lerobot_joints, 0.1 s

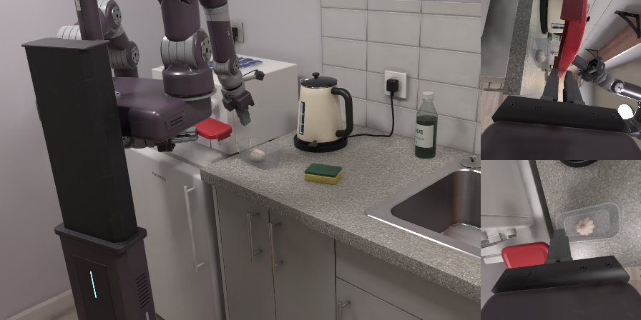R joints -13 -4 80 91 9 -13 -153, 397 -122 135, 43 6 -90, -35 -91 -22, 0. L joints 17 70 65 64 -83 -95 -112, 331 40 91, 42 -91 5, -7 2 100, 15. Torso joints 917. Camera -1021 -1064 696, 76 52 -38, 54 -84 -8
{"right_j1.pos": -12.5, "right_j2.pos": -3.7, "right_j3.pos": 79.8, "right_j4.pos": 91.2, "right_j5.pos": 9.3, "right_j6.pos": -13.2, "right_j7.pos": -153.5, "right_grip.pos": 0, "left_j1.pos": 16.8, "left_j2.pos": 69.9, "left_j3.pos": 64.7, "left_j4.pos": 64.2, "left_j5.pos": -83.1, "left_j6.pos": -95.1, "left_j7.pos": -111.9, "left_grip.pos": 16, "t1.pos": 917.5}

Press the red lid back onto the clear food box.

{"right_j1.pos": -12.4, "right_j2.pos": -3.6, "right_j3.pos": 79.9, "right_j4.pos": 91.1, "right_j5.pos": 9.1, "right_j6.pos": -13.2, "right_j7.pos": -153.3, "right_grip.pos": 0, "left_j1.pos": 13.6, "left_j2.pos": 70.1, "left_j3.pos": 64.9, "left_j4.pos": 64.1, "left_j5.pos": -80.0, "left_j6.pos": -96.2, "left_j7.pos": -112.2, "left_grip.pos": 12, "t1.pos": 917.5}
